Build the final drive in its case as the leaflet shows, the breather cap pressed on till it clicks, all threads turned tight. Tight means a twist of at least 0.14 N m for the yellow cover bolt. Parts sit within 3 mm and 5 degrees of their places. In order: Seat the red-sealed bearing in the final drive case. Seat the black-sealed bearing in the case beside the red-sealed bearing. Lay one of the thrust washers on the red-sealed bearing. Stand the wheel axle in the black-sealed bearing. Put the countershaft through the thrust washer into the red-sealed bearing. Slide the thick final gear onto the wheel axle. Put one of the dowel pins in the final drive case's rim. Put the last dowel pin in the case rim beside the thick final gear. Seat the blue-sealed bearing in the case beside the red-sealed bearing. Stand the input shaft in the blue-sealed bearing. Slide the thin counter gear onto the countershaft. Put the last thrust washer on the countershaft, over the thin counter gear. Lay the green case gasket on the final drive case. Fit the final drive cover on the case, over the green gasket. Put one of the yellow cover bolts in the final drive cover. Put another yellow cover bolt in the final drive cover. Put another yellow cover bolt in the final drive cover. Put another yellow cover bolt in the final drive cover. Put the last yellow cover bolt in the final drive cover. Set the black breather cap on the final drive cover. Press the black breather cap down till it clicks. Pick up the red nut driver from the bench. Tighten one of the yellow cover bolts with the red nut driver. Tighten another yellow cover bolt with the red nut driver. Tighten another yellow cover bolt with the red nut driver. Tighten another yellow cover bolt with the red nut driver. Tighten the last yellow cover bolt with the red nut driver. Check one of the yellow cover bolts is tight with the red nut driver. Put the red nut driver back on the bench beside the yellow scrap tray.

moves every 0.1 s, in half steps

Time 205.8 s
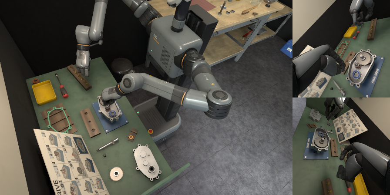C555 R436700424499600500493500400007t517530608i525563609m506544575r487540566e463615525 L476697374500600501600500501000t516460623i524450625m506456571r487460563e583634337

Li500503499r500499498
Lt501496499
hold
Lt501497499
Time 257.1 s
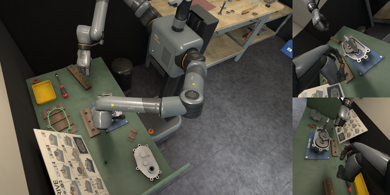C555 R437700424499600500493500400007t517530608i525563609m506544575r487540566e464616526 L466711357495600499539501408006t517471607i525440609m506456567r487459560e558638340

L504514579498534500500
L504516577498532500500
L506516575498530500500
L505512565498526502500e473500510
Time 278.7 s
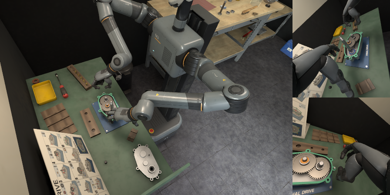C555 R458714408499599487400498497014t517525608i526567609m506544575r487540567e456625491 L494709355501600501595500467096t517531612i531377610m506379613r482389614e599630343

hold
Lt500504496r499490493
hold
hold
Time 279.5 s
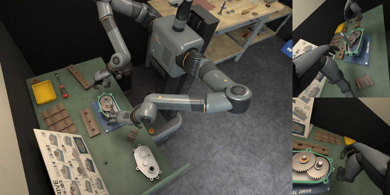C555 R457714408498599488401497488014t517525608i526567609m506544575r487540567e455625493 L497712351500600501597500474096t517529613i531379614m506378615r480378612e603631343

R490496503502472502500 L537530459500478500500t500499501i500502502m500501501
R488496503504468502500 L542532453500474500500t500498502i500503502m500503502r500502501
R488498505504464504500e501494534 L548536445500474500500m500504504
R486496503504462504500 L553542438500476500500i500502501m500500499
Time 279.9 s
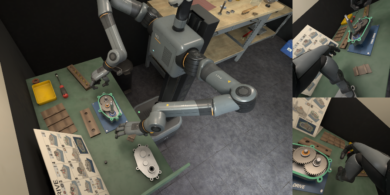C555 R454713409499600490407495463014t517525608i526567609m506544575r487540567e455624500 L507720340500600501600500493096t517527616i531381616m506380617r481381613e611634346

R482494505504464502500 L557544434498476500500t500497501i500503501m500500499
R477494506502464502500 L557544436498476500500t500499500i500501500m500501500
R477494506502462502500 L550538444500474500500t500500499i500502501m500502502
R480494504504462502500e508494533 L544532451500474500500t499500500i500502501m500503502
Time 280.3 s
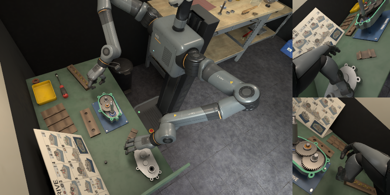C555 R449712410499600493422495438014t517525608i526567609m506544575r487540567e456624509 L519729327500600501599500512096t517524616i530383616m506380616r481381614e617635349

R482494505504464502500e508490527 L537528457500478500500i500498499m500499500
R482492505504464502500e508492525 L531524462500482500500t500501500i500499500m500500501
R480494504504462500500e508490521 L524518472498486500500
R477494506502462500500e511486515 L515512481498490500500
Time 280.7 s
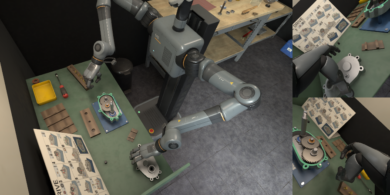C555 R445711411499600496442496418014t517525608i526567609m506544575r487540567e458622514 L525733319500600500597500524096t517525616i530382616m506380617r481381614e618636350

R480494504502462500500e507490511 L509506491
R484494505504464500500e505492508 L502502498
R486496503504464500500e504492500
R488496503504466500500e504488494
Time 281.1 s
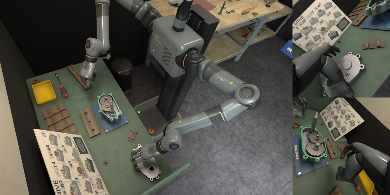C555 R441710412500600498467498406014t517525608i526567609m506544575r487540567e459620516 L526734319500600500597500526096t517525616i530382616m506381618r481381614e618636350

R490496503504470500500e505488492
R490496501502476502500e502494494
R492498501502484502500e500500498
R494498502502488500500e498502500
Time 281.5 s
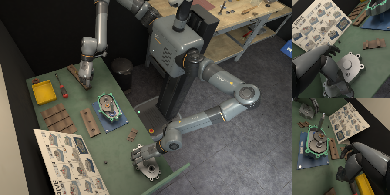C555 R440709413499600500482500402014t517525608i526567609m506544575r487540567e459619515 L526734319500600500597500525096t517525616i530382616m506381618r481381614e619636350

hold
R500500500500498500500
hold
hold
L500510500
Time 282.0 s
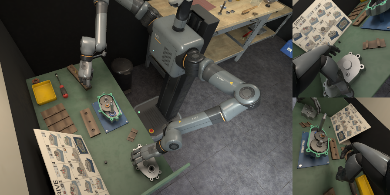C555 R439709413500600500484500401014t517525608i526567609m506544575r487540567e459619515 L526734319500600500597500525096t517525616i530382616m506381618r481381614e618636350

L502522500
L502532500
L502534500
L500528500
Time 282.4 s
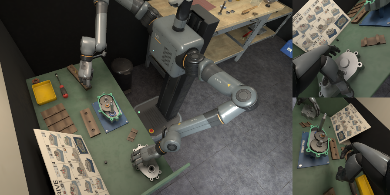C555 R439709413500600500484500401014t517525608i526567609m506544575r487540567e459619515 L526740319500600500597500525096t517525616i530382616m506381618r481381614e615637348

L502520500
L500516500
L500514500
L500508502
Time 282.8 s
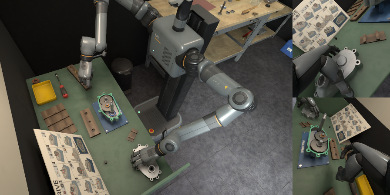C555 R439709413500600500484500401014t517525608i526567609m506544575r487540567e459619515 L526744319500600500597500526096t517525616i530382616m506381618r481381614e613638346

hold
hold
Lt500499500i500503502m500504502r500503502
Lt500497500i499505503m500506503r501505503
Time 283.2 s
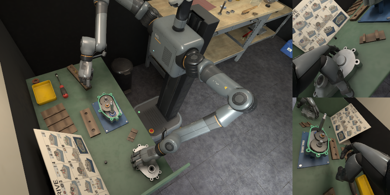C555 R439709413500600500484500401014t517525608i526567609m506544575r487540567e459619515 L526744319500600500597500526096t517525616i530383617m506381618r481381614e613638346

Lm500506503
Lt500496502i499505503m500505503r500504503
Lt500495503i500499500m500504503r500504503
Lm500504503r500504503
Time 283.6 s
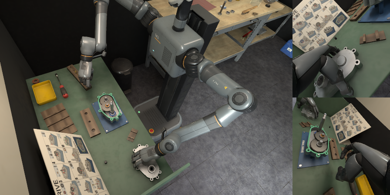C555 R439709413500600500484500401014t517525608i526567609m506544575r487540567e459619515 L526744319500600500597500525096t517521618i530386619m506388622r481387618e613638346

Lt500498501m500505503r501505503
Lt500501499m500505502r501506502
Lt500497501m500501500r501506501
Lt500495503r500505501
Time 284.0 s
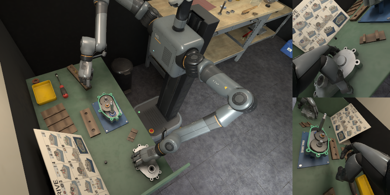C555 R439709413500600500484500401014t517525608i526567609m506544575r487540567e459619515 L526744319500600500597500525096t517518619i530385618m506391624r482394621e613638346

Lt500496503r501506500
R500498500 Lt500496502r500501500
Lt499494502
hold
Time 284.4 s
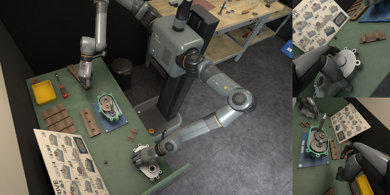C555 R439709413500600500484500401014t517525608i526567609m506544575r487540567e459619515 L526744319500600500597500525096t517513622i530385618m506391624r482396620e613638346

L500500500
Lt500502499i500503501r500499501
Lt500487503i499510504m500505501
Lt501471504i499518506m500510502r500501501
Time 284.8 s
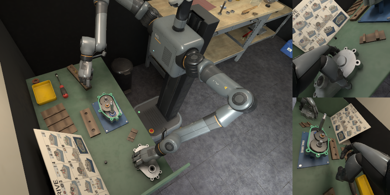C555 R439709413500600500484500401014t517525608i526567609m506544575r487540567e459619515 L526744319500600500597500526096t517507623i530389620m506393624r482394621e613638346

Lt501458502i499523506m500513502r500506501
Li499521505
Lt501460500i498526506m500517501r500505501
Li498525507m500518501r500506501
Lt502461500i498525506
Li498525506m500517501
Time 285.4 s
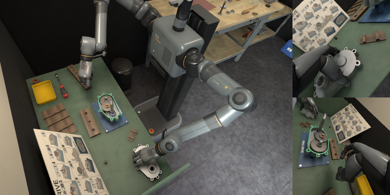C555 R439709413500600500484500401014t517525608i526567609m506544575r487540567e459619515 L526744319500600501597500526095t516504624i529390621m506394625r482396621e613638346

L500502498500500498500
L500498498
L500492498
L500482498
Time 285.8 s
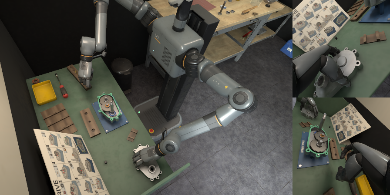C555 R439709412500600500484500401014t517525608i526567609m506544575r487540567e459619515 L526743319500600501597499526095t516504624i529391621m506394625r482396621e614638346

L498470502
L500458504
L500450502
L500454502
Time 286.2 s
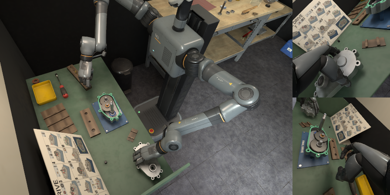C555 R439709413500600500484500401014t517525608i526567609m506544575r487540567e459619515 L526735319500600501597500526095t516504624i529391621m506395625r482396621e618636349

L500462502
L500478500
L500490500t503460500i499524505r500506501
hold
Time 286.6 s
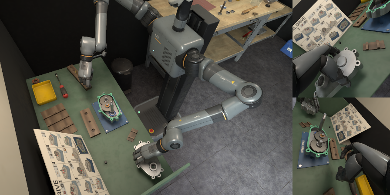C555 R439709413500600500484500401014t517525608i526567609m506544575r487540567e459619515 L526731319500600501597499526095t516504624i529391621m506395625r482396621e620635351

hold
L496488506
L489476513
L484462523i499523505r500506501
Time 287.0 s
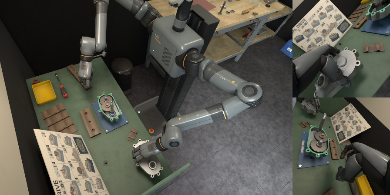C555 R439709412500600500484500401014t517525608i526567609m506544575r487540567e459619515 L524728321500600501597499526094t516504624i529391621m506395625r482397621e621635352

L478452530
L471438538
L467428544i499523505r500507501
L464422547i499523505r500507501
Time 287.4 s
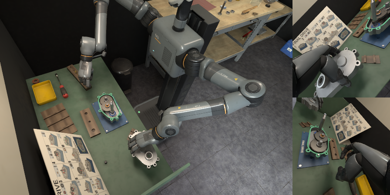C555 R439709413500600500484500401014t517525608i526567609m506544575r487540567e459619515 L518715329500600501597499526094t516504624i529391621m506395625r482397621e623635353

L460418551i499523505r500507501
L460416553498500502500i499523505r500507501
L462422551i499522505r500507501
L469442542i499522505r500507501
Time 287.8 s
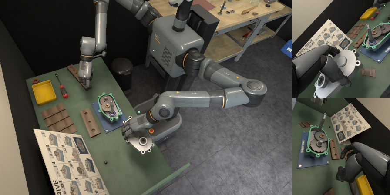C555 R439709413500600500484500401014t517525608i526567609m506544575r487540567e459619515 L509698340500600500597501526094t517504624i529391621m506395625r482397621e622634353

L476460532i499522505r500507502
L480470527i499522505r500507502
L480472527500500500500i499522505r500507502
L478474526i499522505r499506501e481504485
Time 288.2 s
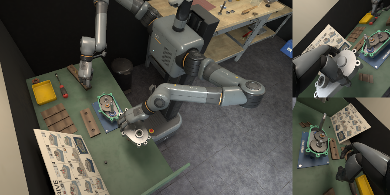C555 R439709412500600500484500401014t517525608i526567609m506544575r487540567e459619515 L505693345500600500597500526094t517504624i529391621m506395625r482397622e619633351

L478482528i499522505r499506501e481506485
L476488530i499522505r499506501e477498486
L478492530i499522505r499506501
L480494531i499522505r499506501
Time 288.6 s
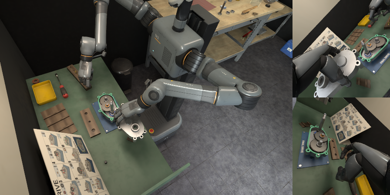C555 R439709413500600500484500401014t517525608i526567609m506544575r487540567e459619515 L500691352500600500597500526094t517504624i529391621m506395625r482397622e614632348

L480492529i499522505r499507501e472470498
L469494540i499522505r499507501e456446499
L449492564i499522505r499507501
L440494578i499522505r499507501e408428501
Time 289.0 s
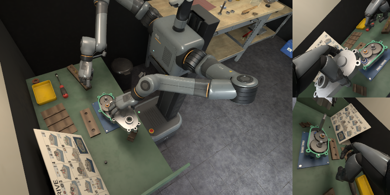C555 R440709412500600500484500401014t517525608i526567609m506544575r487540567e459619514 L491690362500600500597500526094t517504624i529391621m506395625r482397621e603621348

L435498585498500500500i499522505r499507502e402454497
L435498585i499522505r499507502e400472496
L437496586500500502500i499522505r499507502
L440496582i499522505r499506501
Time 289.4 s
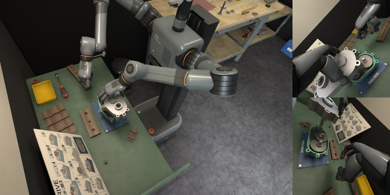C555 R439709412500600500484500401014t517525608i526567609m506544575r487540567e459619515 L477691380501600499596500526094t517504624i529391621m506395625r482397622e581613348

L442494578i500521505r499506501
L453502565i500521505r499506501
L469516542i500521505r499506501e445494516
L486524521i500521505r499506501e465504505
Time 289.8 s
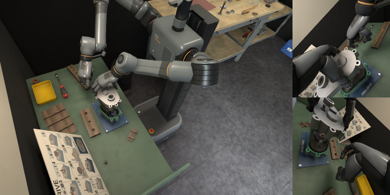C555 R439709413500600500484500401014t517525608i526567609m506544575r487540567e459619515 L468693392500600499596500526094t517504624i529391621m506395625r482397622e564609352

L498526506i500521505r499507501e480510499
L502518500i500521505r499507501e490508497
L502506500i500521505r499507501e498504498
Li500521505r499507501
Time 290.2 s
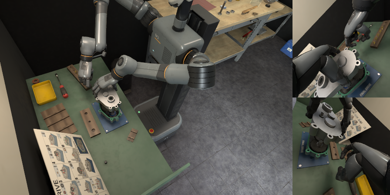C555 R439709413500600500484500401014t517525608i526567609m506544575r487540567e459619514 L468697392500600500596500526094t517504624i529391621m506395625r482397622e561611352

Li500521505r499507502
Li500521505r499507502
Li500521505r499507502
L500498500i500521505r499506501
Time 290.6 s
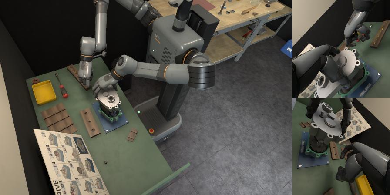C555 R439709413500600500484500401014t517525608i526567609m506544575r487540567e459619514 L468697392500600500596500526094t517504624i529391621m506395625r482397622e561611352

L500508500i500521505r499506501
L502518498498500502500i500521505r499506501
L502530498i500521505r499507501
L502538500i500521505r499507501
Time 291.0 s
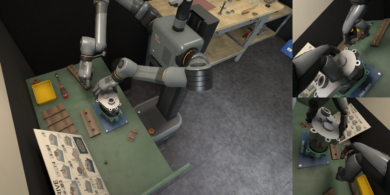C555 R439709413500600500484500401014t517525608i526567609m506544575r487540567e459619514 L468702392499600499596501526094t517504624i529391621m506395625r482397622e560613350

L500540500i500521505r499507501e480520495
L500540500i500521505r499507501e482520495
L500540500i500521505r499507502e482522495
L502540500i500521505r499507502e482524495
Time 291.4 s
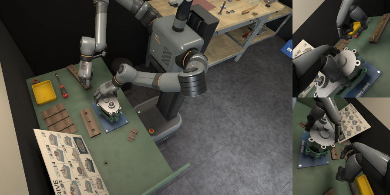C555 R439709413500600500484500401014t517525608i526567609m506544575r487540567e459619515 L468712392499600499596501526094t517504624i529391621m506395625r482397622e555618349

L502534500i500521505r499507502e484520495
L502524500i500521505r499506501e488514497
L502510502i500520505r499506501e494508500
L502502502i500520505r499506501e498504500
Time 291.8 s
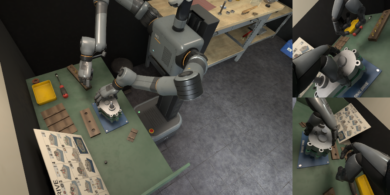C555 R439709413500600500484500401014t517525608i526567609m506544575r487540567e459619514 L468717392499600499596501526094t517504624i529391621m506395625r482397622e553622348

Li500520505r499507501e500498500
L500496500i500521505r499507501
Li500521505r499507501
L500502500i500520505r499507502
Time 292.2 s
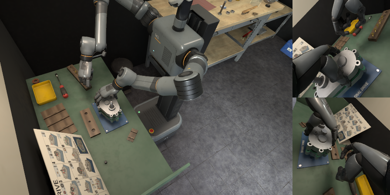C555 R439709413500600500484500401014t517525608i526567609m506544575r487540567e459619514 L468717392499600499596501526094t517504624i529391621m506395625r482397622e553622348

L500506500498500500500i500520505r499507502
L502506500i500520505r499507502
L502506502i500520505r499506501
L502506502i501520505r499506501
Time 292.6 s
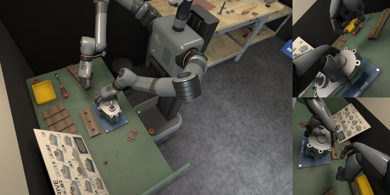C555 R439709413500600500484500401014t517525608i526567609m506544575r487540567e459619514 L468719392499600499596501527094t517503624i529391621m506395625r482397622e552623348

L500506500i501520505r499506501
Li501520505r499506501
Li501520505r499507501
Lt502461500i501520505r499507501
Li501520505r499507501
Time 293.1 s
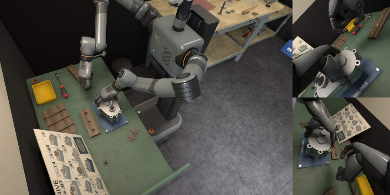C555 R439709413500600500484500401014t517525608i526567609m506544575r487540567e459619514 L468720392499600499596501526094t517504624i529391621m506395625r482397622e551624348

Li501520505r499507502
L502500500t501461500i501520505r499507502
L502504500t501470502i501515505m500512501r499505501
L502504500t500490502i500505502m500504501r500502500
Lt500504500i500498499m500498500r500498499
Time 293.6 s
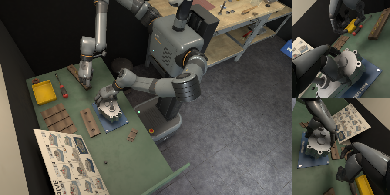C555 R439709413500600500484500401014t517525608i526567609m506544575r487540567e459619514 L468719392498600498596502526090t518503625i529396623m506398625r483399623e551624348

L504512500t499508498i501490495m500492498r499492497
Lt498514495i501487493m500489495r499489495
Lt499515493i501488492m500490494r499490495
Li501493496r499492496
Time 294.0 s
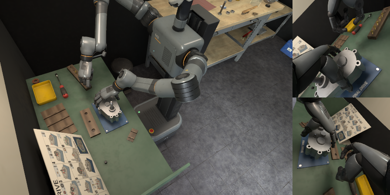C555 R439709413500600500484500401014t517525608i526567609m506544575r487540567e459619514 L468720392499600498596501527096t517517620i530383616m506387621r482389618e551625348

Li500498499m500497498
L500498500t500501499i500502502
L500492500i500504503
L500484500i500504503
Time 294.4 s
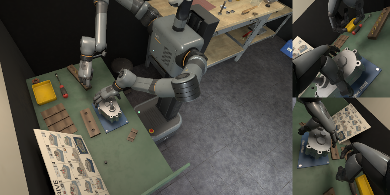C555 R439709413500600500484500401014t517525608i526567609m506544575r487540567e459619514 L468720392499600498596501526096t517522617i530381616m506384619r481384616e551624348

L502478500e510480505
L502472502e512476507
L500464502i500501500e516474505
L498454500e517472507
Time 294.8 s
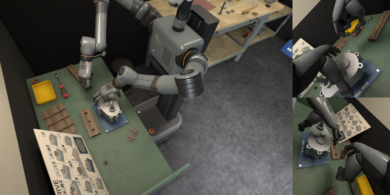C555 R439709413500600500484500401014t517525608i526567609m506544575r487540567e459619515 L468714392499600498596501526096t517522617i530385618m506384619r481384616e554620349

L500452500e521470508
L502460500e517476507
L500476500
hold
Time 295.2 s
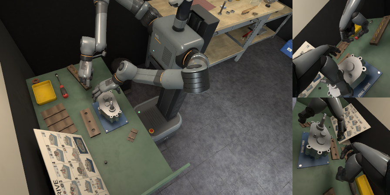C555 R439709413500600500484500401014t517525608i526567609m506544575r487540567e459619515 L468706392499600498596502526096t517522617i530385618m506384619r481384616e557615350

hold
hold
R495508508500502500500t501502499i500499499 L503500488500506500500
R491516515500504500500t501504499i500496499m500500498r500500498 L508502475500510500500
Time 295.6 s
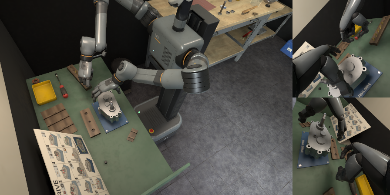C555 R439710413500600500484500401013t517525608i526567609m506544575r487540567e459619515 L468706391499600498597501525096t517522617i530385618m506384619r481384616e558615350

R486524523500508500500t500501500i500499500m500500499r500501500 L511504461500516500500
R480532529500512500500t500503499i500498499m500500498r500500499e494528526 L514504451502522500500
R473544538500512500500t499500500i500501501m500500501r500500501e491542533 L515504435502524498500e558518478
R468550546500512500500 L518506423500526498500e564528475
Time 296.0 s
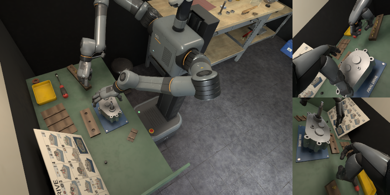C555 R435717420500600500477500403009t517529607i526564608m506544573r487540566e458625520 L471706380499600499600501510096t517522617i530385618m506384619r481384616e569618346

R466552548500512500500 L523508413500530498500e566532477
R467552544500512500500t500499500 L525508404500532498500e561526485
R473544538500510500500 L525508408500532498500e545518491
R478536532500510500500 L520508419500530498500
